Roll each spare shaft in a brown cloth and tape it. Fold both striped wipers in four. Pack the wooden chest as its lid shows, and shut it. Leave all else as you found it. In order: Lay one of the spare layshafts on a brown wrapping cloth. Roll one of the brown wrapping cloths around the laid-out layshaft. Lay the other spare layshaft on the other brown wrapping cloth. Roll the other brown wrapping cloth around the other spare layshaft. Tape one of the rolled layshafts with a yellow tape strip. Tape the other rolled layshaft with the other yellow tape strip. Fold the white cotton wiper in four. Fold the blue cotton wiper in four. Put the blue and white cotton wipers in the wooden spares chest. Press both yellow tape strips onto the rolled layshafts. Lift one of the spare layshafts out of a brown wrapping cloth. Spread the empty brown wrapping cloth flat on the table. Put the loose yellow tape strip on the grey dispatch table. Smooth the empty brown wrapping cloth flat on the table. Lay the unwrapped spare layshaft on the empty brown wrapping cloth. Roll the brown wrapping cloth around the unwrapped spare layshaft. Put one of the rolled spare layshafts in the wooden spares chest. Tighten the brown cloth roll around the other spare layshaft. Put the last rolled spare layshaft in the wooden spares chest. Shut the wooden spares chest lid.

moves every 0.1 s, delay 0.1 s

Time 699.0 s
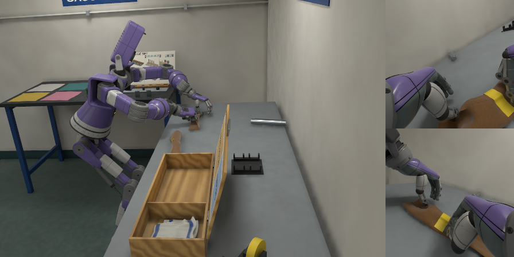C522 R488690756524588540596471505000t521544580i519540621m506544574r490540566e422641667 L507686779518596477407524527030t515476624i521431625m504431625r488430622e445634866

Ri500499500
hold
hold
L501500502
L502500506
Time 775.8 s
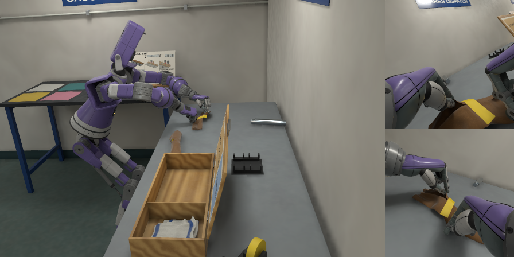C522 R487690755505592538600494501000t509557619i519538620m506547565r490543556e430617674 L511681768534583455424552539000t513459625i517447626m506455563r490457556e442646866

L504500500
L505500499
Rt509517492 L506500499
L506500500
hold
hold
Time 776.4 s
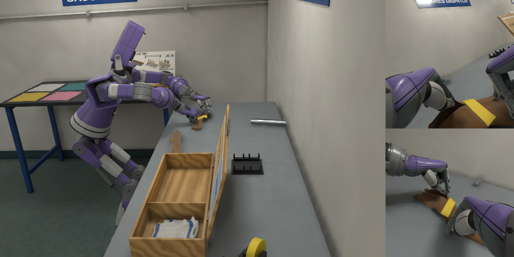C522 R487690755505592538600494501000t509557619i519538620m506548565r490543556e430617674 L512681768533583455424552539000t513459625i517447626m506455563r490457556e443646865

hold
L505499501
L506500500
L507500500
L506500500
hold
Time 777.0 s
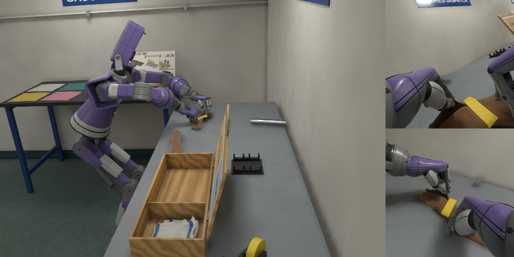C522 R487690755505592538600494501000t509557619i519538620m506548565r490543556e430617674 L514681767533583455424552539000t513459625i517448626m506455563r490457556e443646864

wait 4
R497509499
hold
R497509498
hold
hold
L505499502
L506499502
L506499502
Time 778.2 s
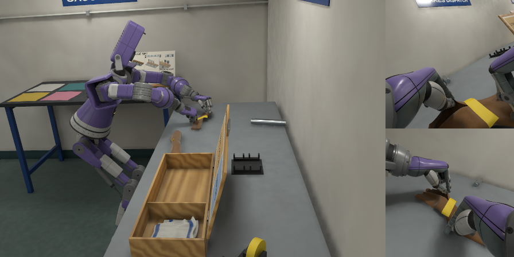C522 R487690755505592538600494501000t509558618i519538620m506548565r490543556e429618674 L514681767533583455424552539000t513459625i517448626m506455563r490457556e444646864

L506499502
R497509499
hold
hold
L505498502
L506498503
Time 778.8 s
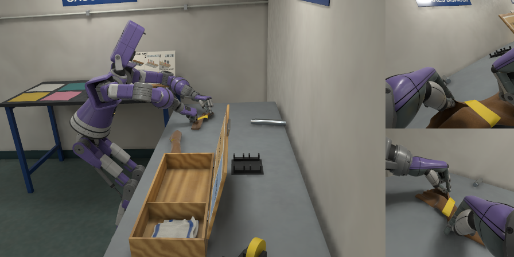C522 R487690755505592538600494501000t509558618i519538620m506548565r490543556e429618674 L515681767533583455424552539000t513459625i517448626m506455563r490457556e444646864

L507499503
L507499503
L506499502
hold
hold
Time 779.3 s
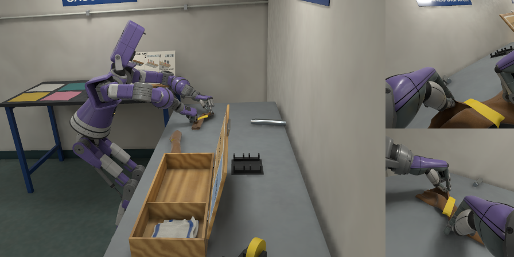C522 R487691755505592538600494501000t509558618i519538620m506548565r490543556e429618674 L516681768533583455424552539000t513459625i517448626m506455563r490457556e444646864

hold
L505499502
L506499503
L507499503
hold
L506499503
